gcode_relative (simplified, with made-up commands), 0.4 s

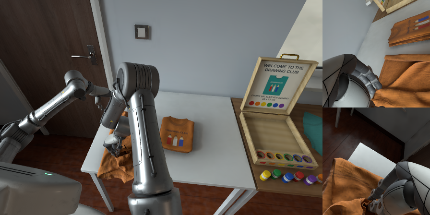R 496 42 34, -3 -21 -98, 10 97 -21, 0, tips 18 47 134, 25 59 137, 4 52 135, -11 52 131. L 696 146 164, 0 0 -100, -60 80 0, 32, tips 15 -26 134, 25 -75 136, 6 -75 135, -11 -75 132. Base. Camera 25 -223 863, 71 7 -70, 13 -99 4

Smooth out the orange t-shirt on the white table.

T1 G91 G1 X0.0 Y0.0 Z0.0 A0.0 B0.0 C0.0 S33.5
T1 M100 (thumb) -3.4 -32.3 5.7
T1 M100 (index) 1.6 23.6 2.5
T1 M100 (middle) 0.9 21.4 1.3
T1 M100 (ring) 0.0 14.5 0.1
T2 G91 G1 X0.0 Y0.0 Z0.0 A0.0 B0.0 C0.0 S32.3
